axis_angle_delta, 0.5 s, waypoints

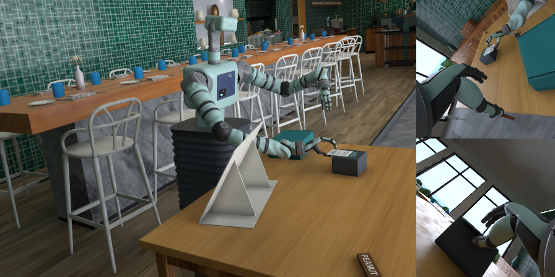R 689 -148 82, 82 24 -53, 51 15 85, 33, tips 13 16 105, 17 62 105, 3 62 105. L 551 220 187, 8 -11 -99, -56 82 -14, 70, tips 13 2 104, 18 -81 106, 4 -81 105. Base. Camera 1190 -1820 642, -54 80 -26, 84 54 -10

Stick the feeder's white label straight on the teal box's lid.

right position: 0.0 0.0 0.0; rotation: -0.41 0.64 -0.65 0.1; gripper: 1.9; thumb: 0.0 0.8 -0.1; index: 0.0 -0.8 0.0; middle: 0.0 -0.8 0.0
left position: 0.0 0.0 0.0; gripper: 7.0; thumb: 0.0 0.0 0.0; index: 0.1 0.1 0.0; middle: 0.0 0.0 0.0
base: 0.0 0.0 0.0
